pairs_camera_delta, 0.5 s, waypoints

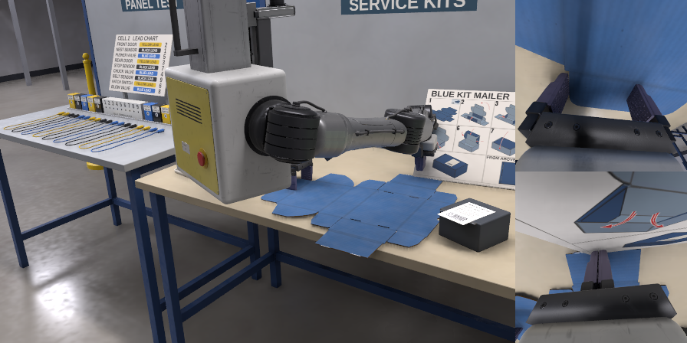R 526 -22 1656, 19 84 51, 86 11 -50, 0. L 136 32 1688, 5 95 30, -55 28 -79, 94. Base. Camera 1416, -7 -94 -33

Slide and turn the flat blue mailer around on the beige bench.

R: position x=+1 y=+5 z=+12 rotation rx=+0.7 ry=+0.0 rz=-0.3 grip=+5 | L: position x=-7 y=+3 z=-2 rotation rx=-1.2 ry=-1.7 rz=+0.6 | base forward=+0 left=+0 turn_left=+0.1
